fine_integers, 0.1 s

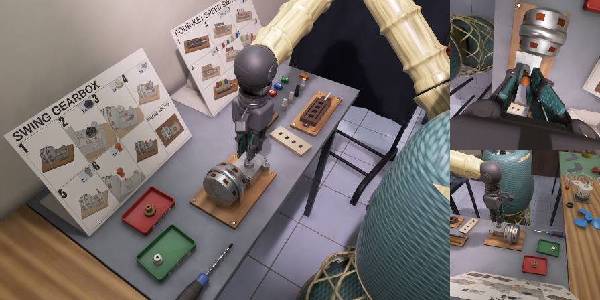R 500 106 141, -1 -1 -100, 100 -6 0, 17. Camera 190 639 761, 41 -56 -72, -81 -59 0
49980,10586,14056,22848,21530,-141,1713

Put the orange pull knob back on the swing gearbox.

49916,10507,13441,22849,21527,-144,79
